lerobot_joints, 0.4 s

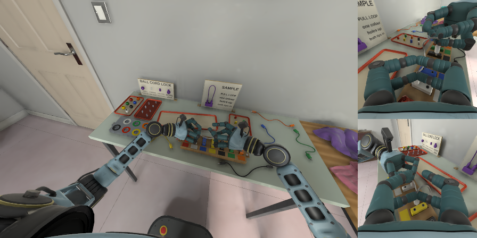R joints 9 37 -20 120 81 -43 51, 483 -53 111, 46 86 -24, 88 -47 0, 17, tips 18 -17 131, 19 16 131, -19 5 109, -19 -7 109. L joints 15 24 -26 106 80 -48 40, 501 -4 74, 37 -89 -25, -92 -38 -1, 0, tips 19 4 110, 19 -7 111, -19 -6 110, -19 6 110. Torso joints 590. Base. Camera 128 18 514, 69 16 -71, 22 -97 0
{"right_j1.pos": 8.7, "right_j2.pos": 36.9, "right_j3.pos": -19.9, "right_j4.pos": 119.6, "right_j5.pos": 81.1, "right_j6.pos": -42.9, "right_j7.pos": 50.7, "right_grip.pos": 15, "right_thumb_x.pos": 18.4, "right_thumb_y.pos": -16.9, "right_thumb_z.pos": 130.9, "right_index_x.pos": 18.6, "right_index_y.pos": 16.3, "right_index_z.pos": 130.6, "right_middle_x.pos": -18.6, "right_middle_y.pos": 4.5, "right_middle_z.pos": 109.2, "right_ring_x.pos": -18.6, "right_ring_y.pos": -6.9, "right_ring_z.pos": 108.6, "left_j1.pos": 14.8, "left_j2.pos": 24.2, "left_j3.pos": -26.1, "left_j4.pos": 106.4, "left_j5.pos": 79.6, "left_j6.pos": -47.7, "left_j7.pos": 40.5, "left_grip.pos": 0, "left_thumb_x.pos": 18.6, "left_thumb_y.pos": 3.8, "left_thumb_z.pos": 110.2, "left_index_x.pos": 18.6, "left_index_y.pos": -7.0, "left_index_z.pos": 111.4, "left_middle_x.pos": -18.6, "left_middle_y.pos": -5.8, "left_middle_z.pos": 109.6, "left_ring_x.pos": -18.6, "left_ring_y.pos": 6.0, "left_ring_z.pos": 109.8, "t1.pos": 589.9, "forward.pos": 0.0, "left.pos": 0.0, "turn_left.pos": 0.0}

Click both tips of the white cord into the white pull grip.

{"right_j1.pos": 8.7, "right_j2.pos": 36.9, "right_j3.pos": -19.9, "right_j4.pos": 119.6, "right_j5.pos": 81.0, "right_j6.pos": -42.9, "right_j7.pos": 50.7, "right_grip.pos": 15, "right_thumb_x.pos": 18.5, "right_thumb_y.pos": -16.2, "right_thumb_z.pos": 131.0, "right_index_x.pos": 18.6, "right_index_y.pos": 16.5, "right_index_z.pos": 131.1, "right_middle_x.pos": -18.6, "right_middle_y.pos": -4.2, "right_middle_z.pos": 102.1, "right_ring_x.pos": -18.6, "right_ring_y.pos": 1.8, "right_ring_z.pos": 101.8, "left_j1.pos": 15.0, "left_j2.pos": 24.1, "left_j3.pos": -26.0, "left_j4.pos": 106.5, "left_j5.pos": 79.7, "left_j6.pos": -47.9, "left_j7.pos": 40.9, "left_grip.pos": 5, "left_thumb_x.pos": 18.6, "left_thumb_y.pos": 14.9, "left_thumb_z.pos": 109.2, "left_index_x.pos": 18.6, "left_index_y.pos": -14.0, "left_index_z.pos": 108.4, "left_middle_x.pos": -18.6, "left_middle_y.pos": -14.8, "left_middle_z.pos": 108.6, "left_ring_x.pos": -18.6, "left_ring_y.pos": 15.0, "left_ring_z.pos": 108.8, "t1.pos": 589.2, "forward.pos": 0.1, "left.pos": 0.0, "turn_left.pos": 0.0}
